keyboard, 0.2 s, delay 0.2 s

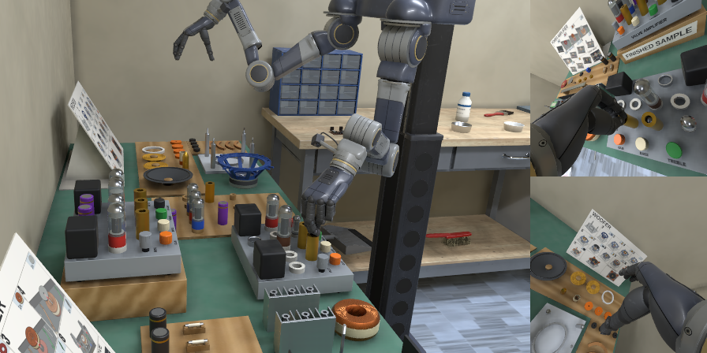R -230 221 1861, 0 100 0, -97 0 -25, 96, tips 15 -12 123, 21 106 124, 4 106 125, -13 107 122, -28 104 102. L 137 481 1068, -1 100 -2, 71 2 70, 0, tips 14 -45 123, 22 -51 125, 5 -50 125, -10 -40 60, -21 -40 54. Base. Camera 595, 2 33 95, 100 -6 0

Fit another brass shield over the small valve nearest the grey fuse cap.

R> s1 L> r11 s1 thumb -2 24 7 index 2 -16 3 middle 0 -17 4 ring 0 0 4 little 0 1 3
